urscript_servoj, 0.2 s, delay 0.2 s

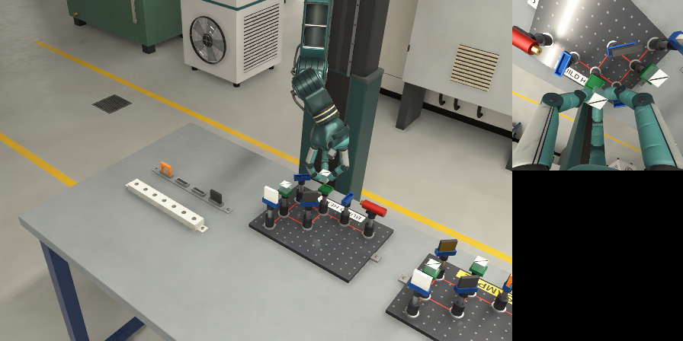R joints -32 8 108 36 -94 126, 357 247 986, 0 0 -100, 10 -100 0, 23, tips 0 -18 152, 18 10 152, -18 11 152. Torso joints 832. Base. Camera 1305 788 1768, -63 -51 -59, -64 77 2
servoj([-0.5533, 0.1433, 1.8793, 0.6199, -1.6487, 2.1987])
rq_move(215)
set_thumb([0.000, -0.018, 0.152])
set_index([0.018, 0.010, 0.152])
set_middle([-0.018, 0.011, 0.152])
set_torso([0.832])
set_base([0.000, 0.000, 0.0000])

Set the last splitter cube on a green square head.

servoj([-0.5792, 0.1407, 1.8378, 0.5711, -1.5623, 2.2483])
rq_move(241)
set_thumb([0.000, -0.014, 0.150])
set_index([0.009, 0.007, 0.149])
set_middle([-0.010, 0.007, 0.148])
